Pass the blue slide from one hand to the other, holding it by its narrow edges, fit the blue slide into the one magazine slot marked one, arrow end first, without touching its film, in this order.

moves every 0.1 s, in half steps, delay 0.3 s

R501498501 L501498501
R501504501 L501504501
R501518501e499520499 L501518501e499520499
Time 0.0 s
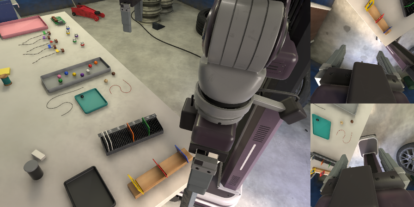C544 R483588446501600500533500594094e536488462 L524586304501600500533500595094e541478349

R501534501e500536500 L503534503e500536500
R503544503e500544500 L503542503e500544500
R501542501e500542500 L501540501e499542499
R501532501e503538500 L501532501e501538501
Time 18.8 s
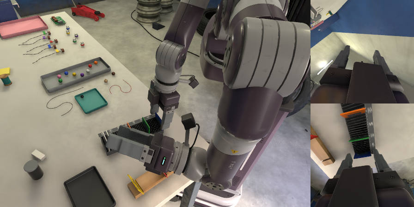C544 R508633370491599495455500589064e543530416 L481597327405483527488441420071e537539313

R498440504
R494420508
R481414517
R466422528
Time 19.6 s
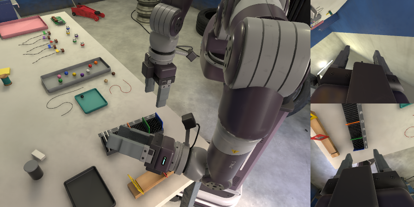C544 R503610374491599495455500589064e545517423 L481597327405483527488440420071e537539313

R495492507
hold
hold
hold
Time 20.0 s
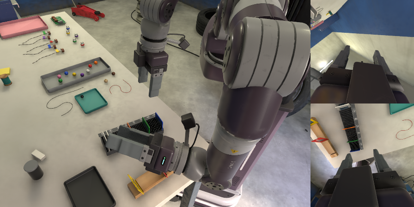C544 R499606378491599495455500589064e543514426 L481597327405483527488440420071e537539313

hold
hold
hold
hold
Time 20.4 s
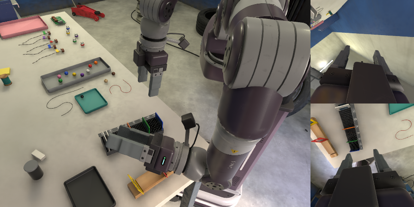C544 R499605378491599495455500589064e543514427 L481597327405483527488440420071e537539313

hold
hold
hold
hold
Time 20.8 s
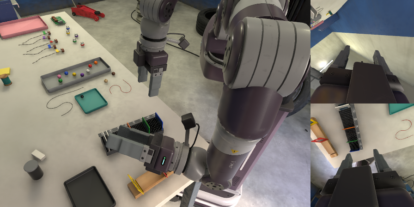C544 R499605378491599495455500589064e543514427 L481597327405483527488440420071e537539313

done
